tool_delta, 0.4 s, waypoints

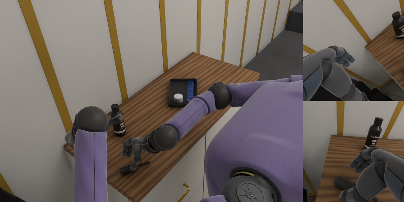R -137 764 656, -45 87 -21, -37 4 93, 52, tips 17 6 105, 26 74 106, 7 74 106. L -230 598 552, 0 100 0, 76 0 -65, 83, tips 17 11 104, 26 -92 107, 7 -92 107. Camera 822, -5 62 79, 100 8 0

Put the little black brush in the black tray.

R500499503500500500501t500499500i500500500m500500500 L500500500500500500500
